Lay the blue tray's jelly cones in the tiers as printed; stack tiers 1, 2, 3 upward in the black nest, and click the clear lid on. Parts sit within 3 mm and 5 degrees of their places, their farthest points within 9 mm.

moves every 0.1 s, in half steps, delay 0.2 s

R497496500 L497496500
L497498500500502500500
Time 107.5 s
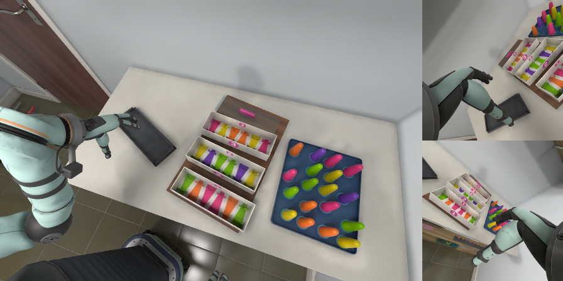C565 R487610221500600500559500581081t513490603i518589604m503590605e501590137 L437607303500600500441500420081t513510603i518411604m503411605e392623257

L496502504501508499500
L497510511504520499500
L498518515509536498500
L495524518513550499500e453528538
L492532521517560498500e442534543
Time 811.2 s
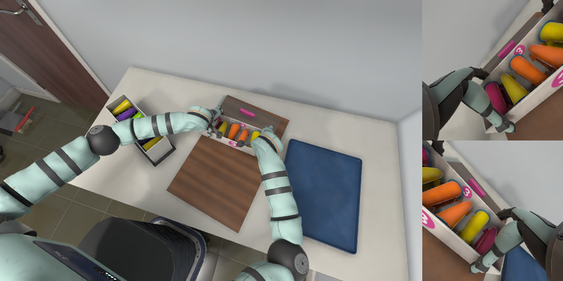C565 R539675329500600500544500590081t513481599i518598599m503599600e534635233 L494675351500600500455500410081t512519599i518402599m504402600e411626312

hold
R498496501 L498498501
hold
L497496499
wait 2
Lt494502500i500508505m500509505
Lt494496502i500514506m500516505
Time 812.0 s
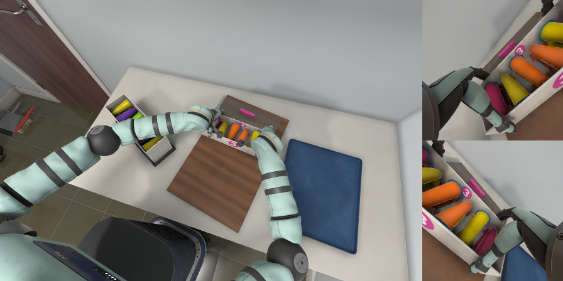C565 R540675330500600500544500590081t513481599i518598599m503599600e534635234 L495675352500600500455500410081t512519599i518402599m504402600e412625311

Lt496490504i500515505
Lt500482504i500517504m500511501
Lt501479505i500521504m500515500
L496498498i501521503m500520500
Lt500482504m500521500
hold
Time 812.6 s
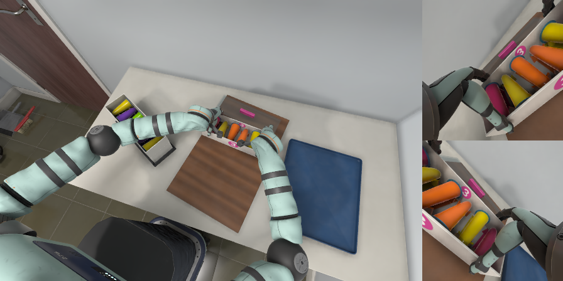C565 R540675329500600500544500590081t513481599i518598599m503599600e534635234 L495675352500600500456500410081t510516600i518411603m503412605e411625311

Lt499482504
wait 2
Rt493499500i500488506m500486505
Rt494507503i500485506m500485505
Rt496514505i500485505m500486504
Rt500521505i500484504m500489502
R499498498t500522505i500479504m500484502
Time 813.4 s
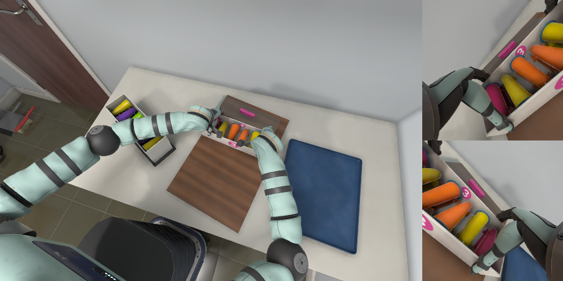C565 R540675330500600500545500589081t509481599i518590603m503588604e534635234 L495675352500600500455500410081t510517600i519412603m504413605e411625311

Ri501479503m500482501
Rm500482501
hold
Rt498519504i500481503
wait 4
R497498499 L496496498
R497496499
L497494499
R497494499 L497492499
R496492498 L496490498
R496490498 L496488498
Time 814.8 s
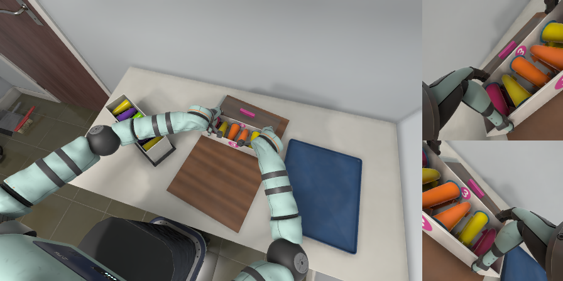C565 R540675330500600500545500590081t510484600i519588603m504588605e534635234 L495675352500600500455500410081t510517600i519412603m504413605e411625312

R496488498 L496488498
R496488498
R496490498 L495490496
R497490499
L496492498
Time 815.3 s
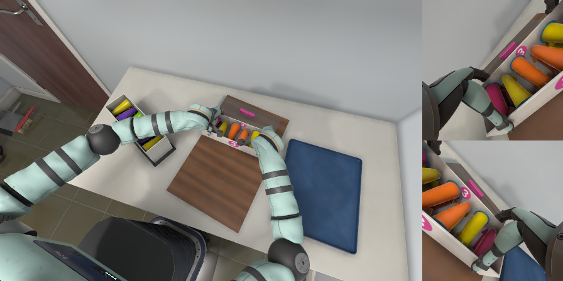C565 R540674330500600500545500589081t510484600i519588603m504588605e534634234 L495674352500600500455500410081t510517600i519412603m504413605e411625312

hold
R496494498
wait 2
R496492498 L496494498
R496490498 L496492498
R496484498 L496484498
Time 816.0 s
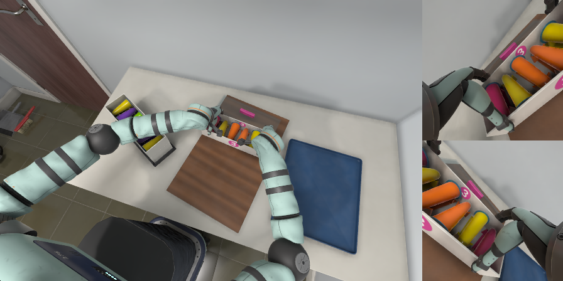C565 R540673330500600500545500590081t510484600i519588603m504588605e535634234 L495673352500600500455500410081t511517600i519412604m504413605e411625312

R496478498 L496478498
R497468499 L496468498
R497456499 L496458498
R496446498 L495448496e500474507
R493440497 L493440497e498470508
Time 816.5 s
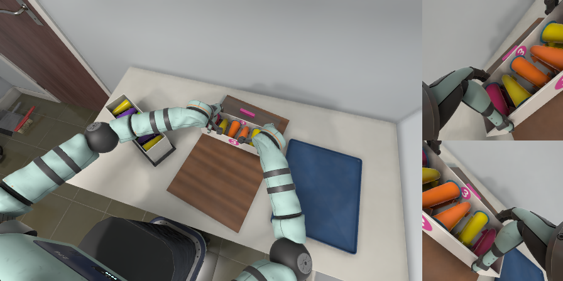C565 R540667330500600500545500590081t510484600i519588603m504588605e535631234 L495667352500600500455500410081t511517600i519412604m504413605e411622313

R487436499 L487438499e492470510
R480438499500502500500 L481438500500502500500e487476513
R470442498 L471442502500504500500e478484517
R460450500500502500500 L462450503500504500500e468488521
R448458500500504500500 L451460505500504500500
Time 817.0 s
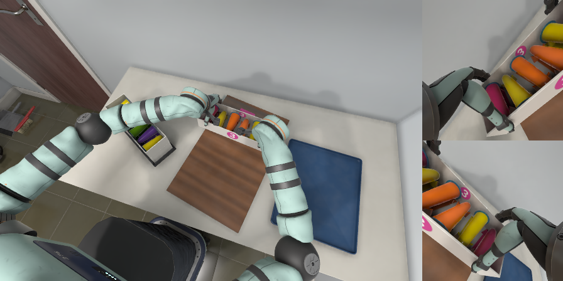C565 R536652330500600500545500589081t510484600i519588603m504588605e537625236 L491652352500600500454500411081t511517600i519412603m504413605e406616318

R437466498500506500500 L442468506500506500500
R428474499500508500500 L434476509500508500500
R421480499500508500500 L428482511500508500500
R416486499498506501500 L423486509500508500500
R415486500498506501500 L421488510500508500500
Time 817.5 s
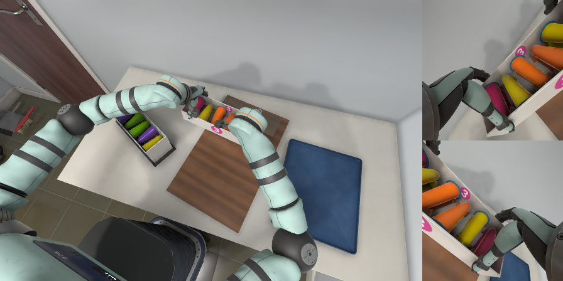C565 R519645330500600501551500586081t510484600i519588603m504588605e534622242 L476645355500600500449500414081t511517600i519412603m504413605e390615325

R415488498500508500500 L421490510500508500500
R415488498499508498500 L423488509500508500500
R413486499498508501500 L423488509498508501500
R413488499498508501500 L422488512498508501500
R413488499500506500500 L424490511500508500500
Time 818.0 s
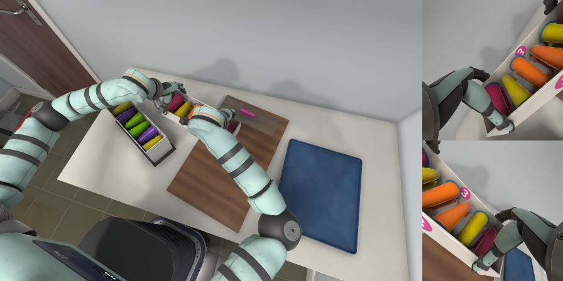C565 R496643330500600500557500582081t509484600i519588603m504588605e526619253 L455643358500600500443500418081t511517600i519412604m504413605e369617328

R415486498500506500500 L423490509500508500500
R415486498498508501500 L423488509500508500500
R416488499498508501500 L423488509501508502500
R416488499501508502500 L423488509501508502500
R415486498501508502500e438480537 L426488510500508500500
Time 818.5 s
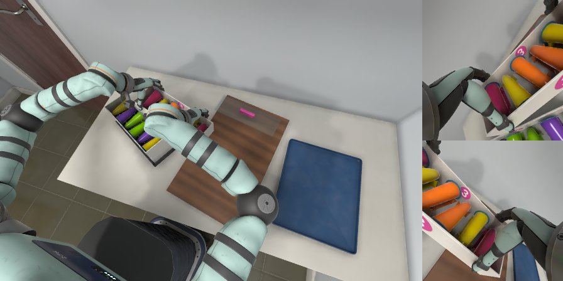C565 R473641330500600500563500577081t510484600i519588603m504588605e514612264 L434641362500600500437500422081t511517600i519412604m504413605e349616326

R415486498500506500500 L426488510500508500500
R416486499498506501500 L426488510500508500500
R420488497499508503500e435458528 L429488508500508500500
R424490497501506502500e436458522 L433490507501508502500
R434490497500506500500e437468517 L442492506501506502500
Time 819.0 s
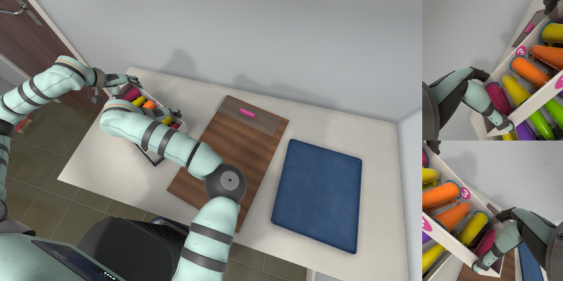C565 R449639331500600500569500572081t510484600i519588603m504588605e496603274 L413639365501600500431500428081t511517600i519412604m504413605e331613319

R444492498e441466512 L451494505500506500500
R454496499501504502500e452466507 L459496503
R465498497501504502500e462472503 L468498502500502500500
R476500496e475490502 L479500501501502502500
R486498497e482500502 L488498500501502502500
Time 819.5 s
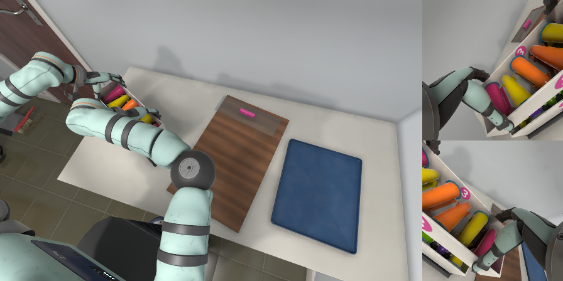C565 R434639331500600500572500569081t510484600i519588603m504588605e482593276 L400639367501600500428500431081t511517600i519412604m504413605e321610313

R495498496 L496500498
R500498496 L500498496
L500498496
R501496497
hold
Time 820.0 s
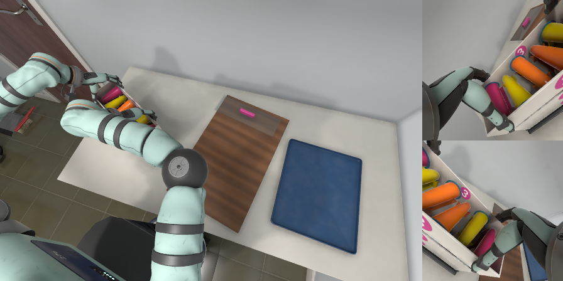C565 R432640331500600500573500569081t510484600i519588603m504588605e480593277 L398640368500600500427500431081t511517600i519412604m504413605e320610312

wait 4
R503494493 L506494494
hold
L504494495
hold
R500494496500500500500
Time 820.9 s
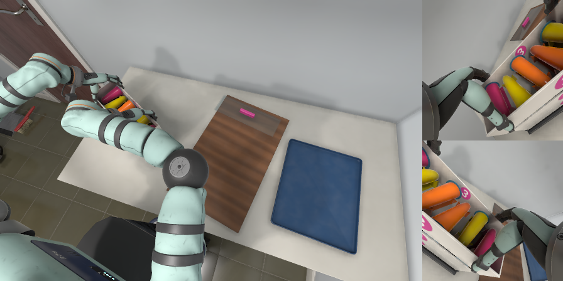C565 R433640331500600500573500569081t510484600i519588603m504588605e480593276 L398640368500600500427500431081t511517600i519412604m504413605e320610313

hold
R501496497 L502496496
R501498497 L502498496
R501502497 L502500496
R501504497 L501504497502500499500
R501508497 L501508497
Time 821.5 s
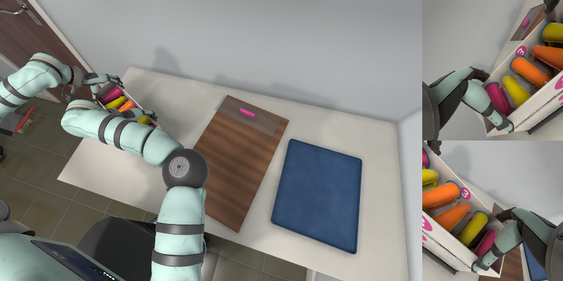C565 R433640331500600500573500569081t510484600i518588603m504588605e480593277 L398640368500600500427500431081t510517600i519412604m504413605e320611313

R500512496 L501512497
R500512496 L501512497
R501510497 L501510497
R501508497 L501508497
R500506496 L501506497
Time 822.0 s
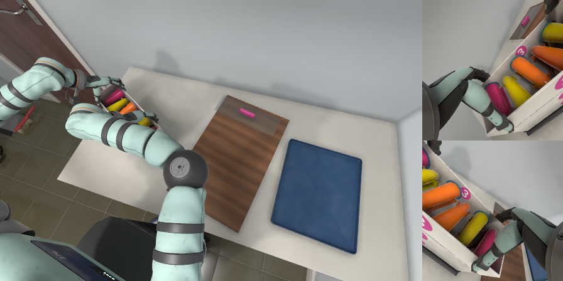C565 R433644331500600500573500569081t510484600i518588603m504588605e480596277 L398644368501600500427501431081t510517600i519412604m504413605e320613312

R500504496 L502504496
R501502497 L501502494
R501500497 L501500494
R500498496 L501500497
hold
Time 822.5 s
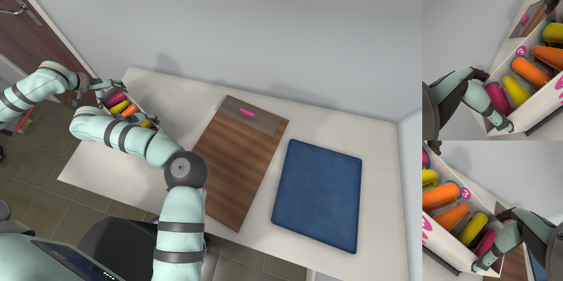C565 R433647331500600500573500569081t510484600i518588603m503588605e480597277 L398647368501600500427501431081t510517600i519412603m504413605e320614312

hold
hold
R501496497
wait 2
R501496497500500500500t499509503i500490502m500491501 Lt499491503i500510502m500510501
Rt499500500i500500501m500500501 Lt499500500i500500501m500501500
Rt500499499i500501500m500501500 Lt500501499i500499500m500499500
Rt500499499i500501500m500501500 Lt500501499i500499500m500499500
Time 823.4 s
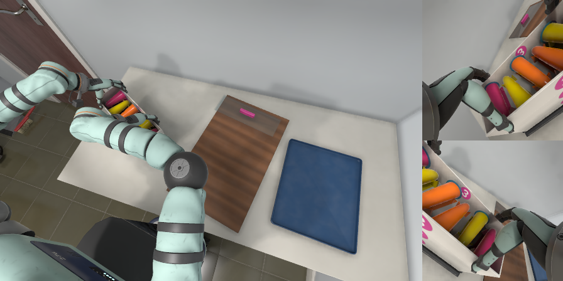C565 R432647331501600500573499568081t510482599i518591603m504590605e480597277 L398647368501600501427501431081t510519599i519410603m504411605e320614312

Rt500499499i500500501m500502499 Lt499501499i500499500m500498500
Rt499498499i500501500m500502499 Lt500502499i500499500m500497500
Rt505493496i500508496m500509495 Lt502506496i500492496m500490495
Rt502494496i500510494 L500494496t503507494i499490494
R501488497t503497498i500507495 L501486497t503505496i499492495m500494496
R501476497t500502500i500501498 L501476497t502499500i499498498
R502464496t500504503i500498501 L501464497t501495503i500502501
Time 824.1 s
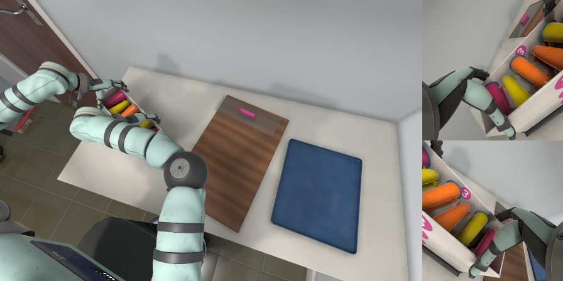C565 R432646331500600500573500569081t513475596i518600599m503598601e480597277 L398647368501600500427501431081t511526594i518401599m504402601e320614312

R501456494t499505502 L502456496t500495503
R500460496t500503501 L501460497t502495503
R501470497 L501470497t501497502
R502484499 L501482497t500498501
R501492497
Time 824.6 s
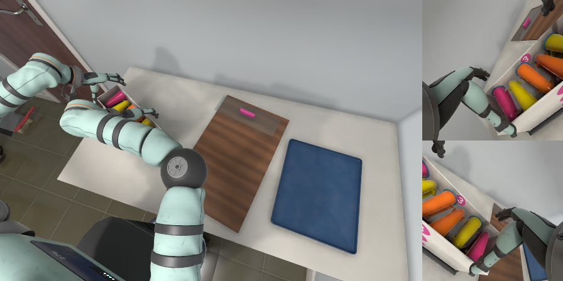C565 R432638331500600500573500569081t512480598i518599599m503599600e480590276 L398638368501600501427501431081t513521598i518401599m504401600e320609313

hold
R502496496
hold
hold
hold
Lt500499500i500502501
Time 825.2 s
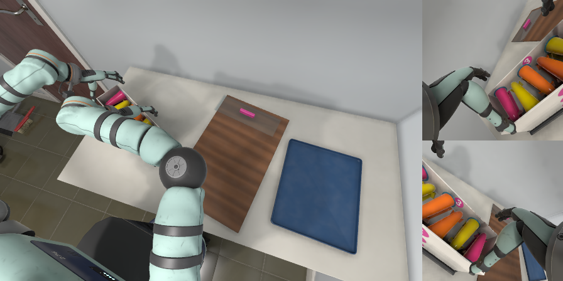C565 R433636331500600500573500569081t513480598i518599599m503599600e480590276 L398637368501600501427501431081t513519599i518402599m504401600e321609313

Lt500497502i500504503m500503502
Lt501494504i500507505m500506504
Lt500492504i500508504m500508504
Lm500507504
Lm500504502
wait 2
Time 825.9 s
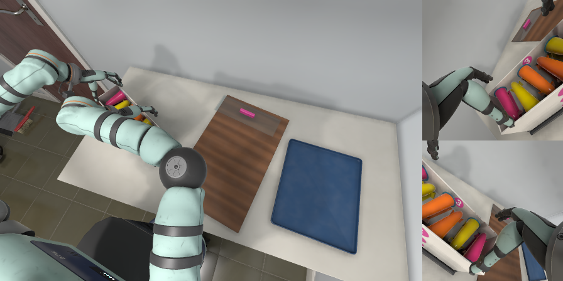C565 R433636331500600500573500569081t513480598i518599599m503599600e480590276 L398637368501600501427501431081t513511603i518414605m504410605e321609313

hold
hold
Rt500501501i500498501m500499501
Rt500504502i500496503m500497502
Rt500507504i500493505m500494504
Rt501508504i500492504m500492504
Rt500506503m500493503
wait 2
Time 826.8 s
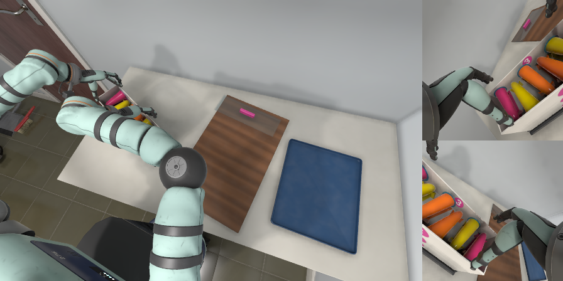C565 R433636331500600500573500569081t513488603i518588605m503591604e480590276 L398637368501600501427501431081t513511603i518414605m504410605e321609313

hold
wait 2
R508490495501498502500t500504501i500498500m500495500 L503496493500504500500t500491502i500502500m500504500
R520484490499496503500t500509501i500492500m500490500e525504498 L505494492500510500500t500485502i500508500m500510500
R541478483499492506500t500512501i500491500m500487500e557508492 L509492487502518499500t500484501i500509500m500512500
R563472476498486511500t500513500i500493499m500487500 L512492482502524499500t500488500m500512500
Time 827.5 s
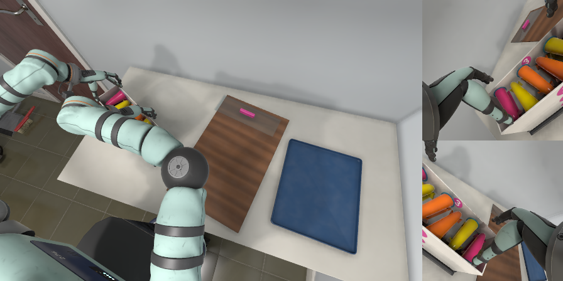C565 R434635331500600500572500570078t512493604i518582606m504585605e483590276 L399637367501600500425501434075t513504605i518418606m504414605e321609313

R579470471495480515500t500512500i500492499m500488500 L518492479499530498500t500491499i500507499m500512500
R591470468493474519500t500512500i500490499m500488500 L518492476499536498500t500489500i500509500m500512500
R597472466494472520500t500506500i500490500m500495500e614544448 L516492478499538498500t500495500i500510500m500512500
R599472465494472520500t500505500i500495500m500495500e606552439 L516492478499538498500t500496500i500510500m500505500
R600474464494472520500t500501500i500499500m500499500e592548436 L516492478499538498500t500497500i500505500m500505500
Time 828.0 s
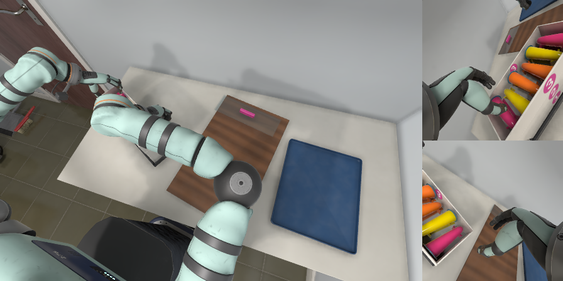C565 R455628323485599495555512582044t512511604i518567605m504567605e511595266 L403636363502600500409502459042t513487605i518432606m504433605e322612314

R599474465494470520500t500506500i500498500m500498500e582546431 L515492476499536498500i500504500m500504500
R599472465494470520500t500499500i500499500m499500500e567540431 L516492478499536498500t500497500
R599472465494472520500t500504500i500496500m500498500e555532434 L516490478499538498500t500497499i500505499m500501499
R597476466492472522500t501500500i501500500m500499500e545528440 L517492475499538498500t500499500i500501500m499500500
R597476466494470520500t500501500i500501500e535520447 L517492475501538497500t500499500
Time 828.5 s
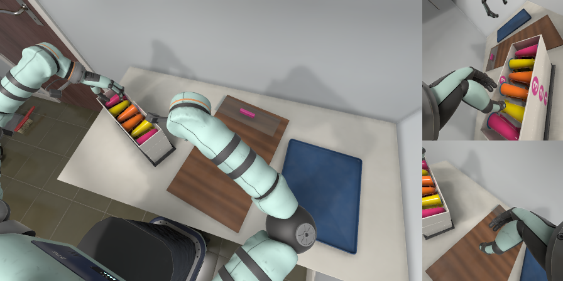C565 R482621314469594484527525593039t512513605i518564605m503565605e533606247 L407634357504600498400504494031t513483604i518439606m504439605e327614317

R594474468495472518500e525512458 L518492479501536497500
R585476469495474518500 L516492480499534498500
R565482475495480515500 L511494484500526500500
R544486483497486509500 L507494486500518500500
R522490490 L503496491500510500500
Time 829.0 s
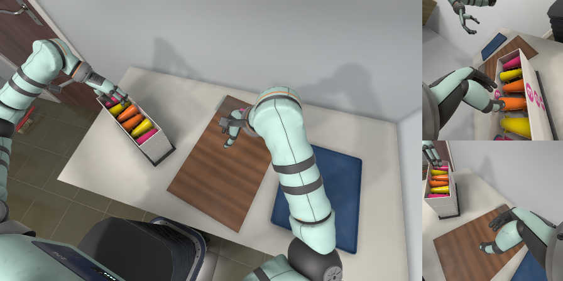C565 R506615306458586471499532595038t513514605i518565605m503565605e540609235 L412633352505600497404506526031t513482604i518439606m503439605e334616320

R508494495500498500500 L500496496500506500500
hold
hold
L501498497
hold
hold
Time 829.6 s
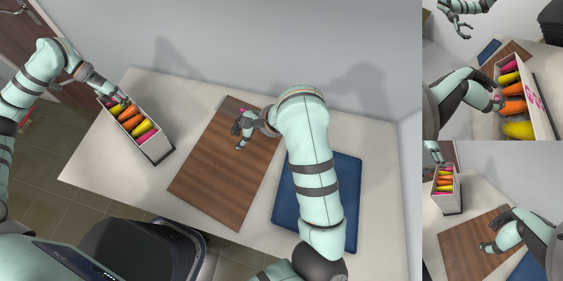C565 R509614305458585469495532595038t513514605i518565605m503565605e541608234 L412633351505600496405506531031t513482604i518439606m503439605e335616321

hold
hold
L497498499
R497498499
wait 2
R500496496
R500498496
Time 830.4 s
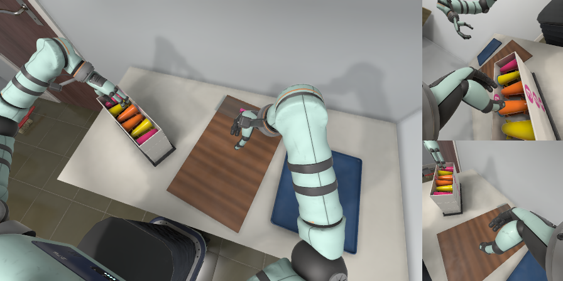C565 R508614305458585469495532595038t513514605i518565605m503565605e541608234 L412633351505600496405506531031t513482604i518439606m503439605e335616321

hold
Re493500504 L499500498e506498498
R499498498e489496502 Le507492493
R501500497e489492498 Le507488493
Re489492498 L500500496500500500500e509488492
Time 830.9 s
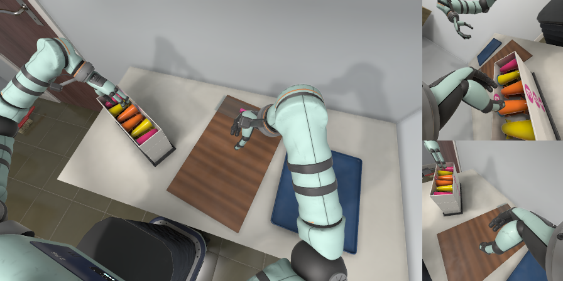C565 R508614305458585469495532595038t513514605i518565605m503565605e540608234 L412633351505600496405506531031t513482604i518439606m503439605e335615320

Re486490497 Le508488490
Re485488495 Le510484489
R499500498e483488496 Le509484487
R499498498500500500500e483486496 L499498498e509482487
Re485484495 Le510482489
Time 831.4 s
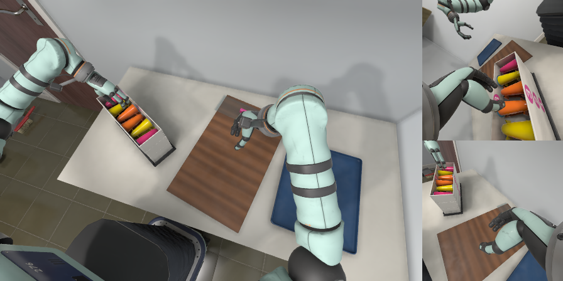C565 R509614305457585469495532594038t513514605i518565605m503565605e537604232 L412633351505600496405506531031t513482604i518439606m503439605e336610317

Re485486495 Le510482489
Re485486495 Le510482489
Re485484495 Le511480488
Re483484496 Le511480488
R500496496e486486497 L500496496e511482491
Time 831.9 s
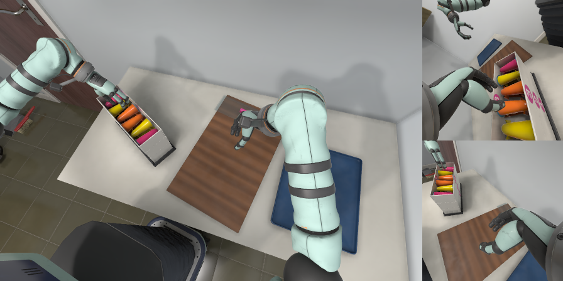C565 R508614305457585468495533594038t513514605i518565605m503565605e533600229 L412633351505600496405506531031t513482604i518439606m503439605e337605313

Re489490498 L498496497e509486492
Re491492501 Le508490495
R499496498
hold
hold
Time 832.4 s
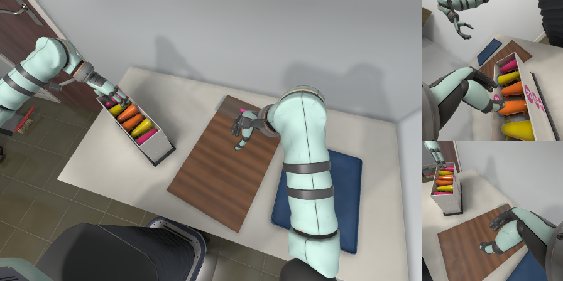C565 R508614305457585468495532594038t513514605i518565605m503565605e531597228 L412633351505600496405506531031t513482604i518439606m503439605e339601311

hold
hold
L501494494500504500500
L503496493500508500500
L507498488500516500500
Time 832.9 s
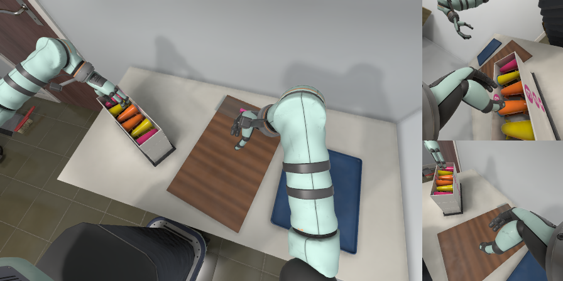C565 R508614305458585469495532594038t513514605i518565605m503565605e531597228 L412633351505600496406506533031t513482604i518439606m503439605e339601311

L508498483499524498500
L511498481501530497500
L512498478501532497500
L514498477500534500500
L512500478500532500500
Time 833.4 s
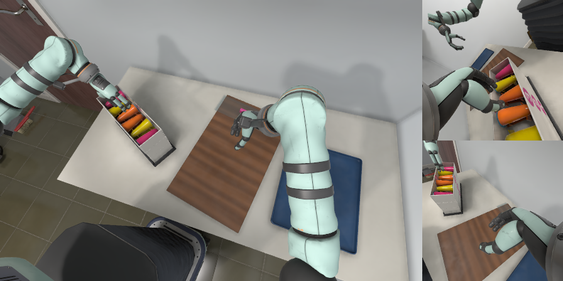C565 R508614305458585469495532594038t513514605i518565605m503565605e531597228 L415634347505600495416507553031t513482604i518439606m503439605e344601313

L508504483499524498500
L506506487499516498500
L502508492500510500500
L501508494
L500504496
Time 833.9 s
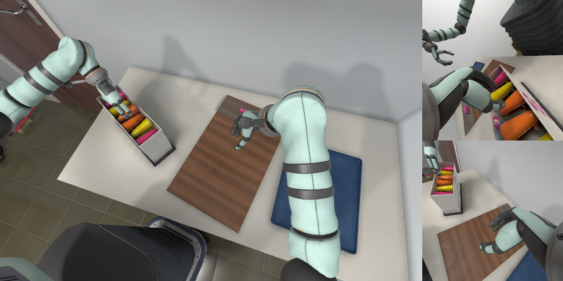C565 R509614305458585469495532594038t513514605i518565605m503565605e531597228 L417636343505600493428508569031t513482604i518439606m503439605e349601314

L499502498
hold
hold
hold
L498500497
L496506498
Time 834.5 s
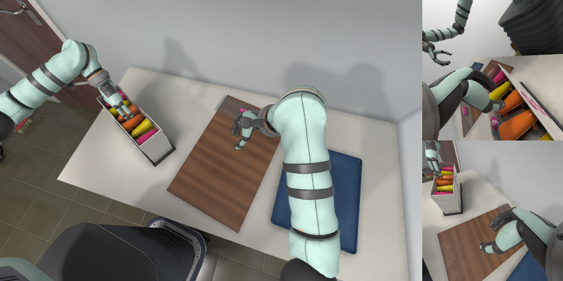C565 R509614305458585469495532594038t513514605i518565605m503565605e531597228 L417637343504600493429508570031t513482604i518439606m503439605e349602314

L497514499
L497522499
L499526498502502499500
L501526497
L501526497500500500500
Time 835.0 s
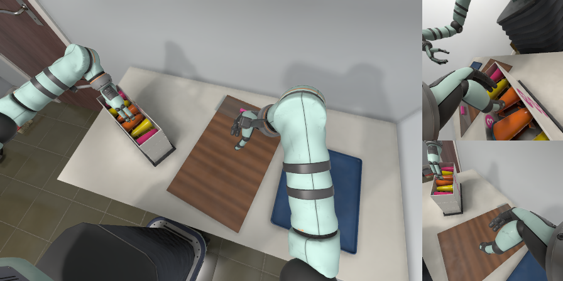C565 R508614305458585469495532594038t513514605i518565605m503565605e531597228 L417642343505600493429508570031t513482604i518439606m503439605e350605313

L499524498
L500518496
L500514496
L501510497
L499504498
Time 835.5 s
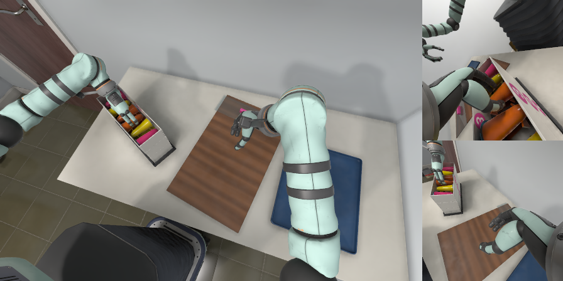C565 R508614305458585469495532594038t513514605i518565605m503565605e531597228 L417649343505600493429508570031t513482604i518439606m503439605e351608311

hold
Lm501500500
L501498497
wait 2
Lt500498500i500504500m500503500
L498500497t500495500i500506500m500505500
hold
Lt500499500i500502499m499500500
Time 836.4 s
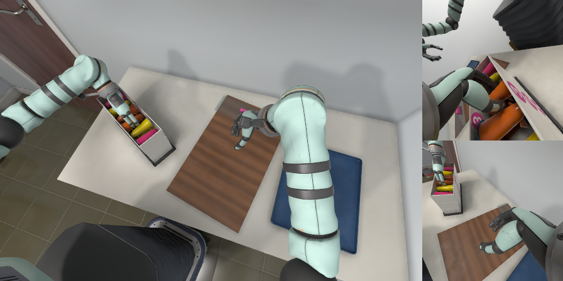C565 R508614305458585469495532594038t513514605i518565605m503565605e531597228 L417650343505600493429508570028t513481604i518441606m504441605e351608311

Lt500495499i500505499m500500499
L499498498t501490498i500508498m500502499
Lt501487497i500510498m500503499
Lt501488497
L499496498t501487497i499510497m500504499
L499494498t501488497
L500492500
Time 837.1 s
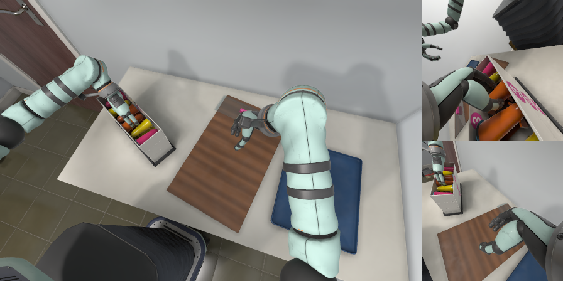C565 R509614305458585469495532594038t513514605i518565605m503565605e531597228 L417650343505600493429508570024t513479604i518443606m503443605e351608311

L502488499
L502488499
L500488500
L499490498
L501492497
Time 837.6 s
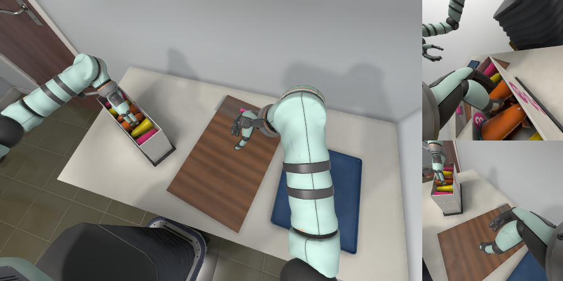C565 R508614305458585469495532594038t513514605i518565605m503565605e531597228 L417649343505600493429508570024t513480604i517443605m503444605e352607312

hold
hold
hold
L499492498
L499486498
L499476498
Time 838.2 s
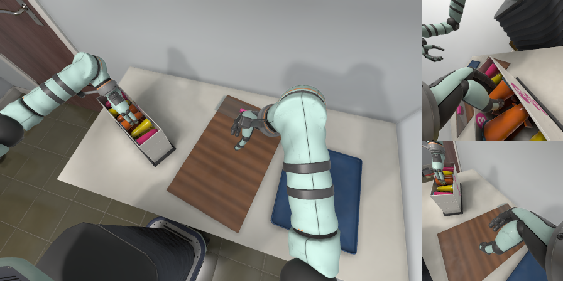C565 R509614305458585469495532594038t513514605i518565605m503565605e531597228 L418648343505600493429508570024t513480604i517443605m503444605e352607312

R496496500498500501500 L501464497
R488494508497500502500 L503448493502500499500
R479490516496502505500 L507434493503502498500
R468486528494504509500 L525432484509504492500
R459486536490506511500 L544442472513504487500
